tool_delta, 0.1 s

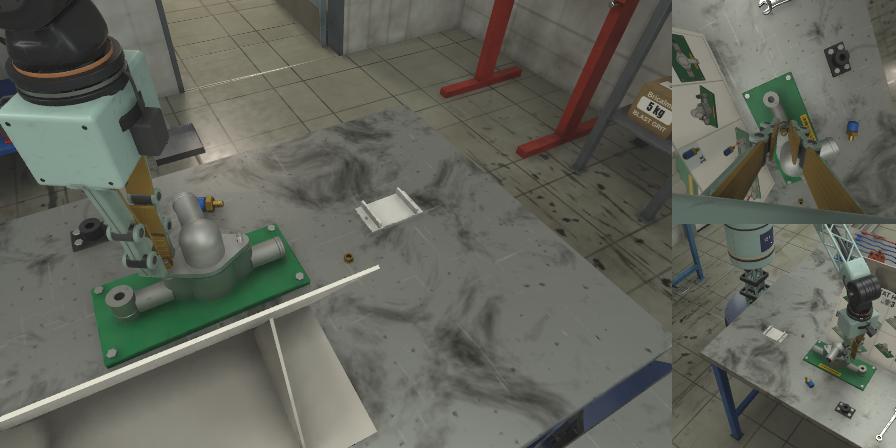R -223 438 357, 0 100 0, 5 0 100, 20. Camera 538, 1 73 68, 100 -2 0

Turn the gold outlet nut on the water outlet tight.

R500497500500500457500
